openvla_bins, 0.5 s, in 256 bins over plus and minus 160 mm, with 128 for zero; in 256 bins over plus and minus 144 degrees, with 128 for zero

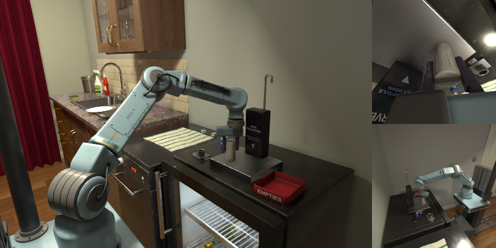R 201 93 1029, 4 96 27, -100 3 7, 38. Base. Camera 474, -4 -96 -28

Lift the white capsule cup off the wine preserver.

124 126 137 127 95 118 0 128 128 128
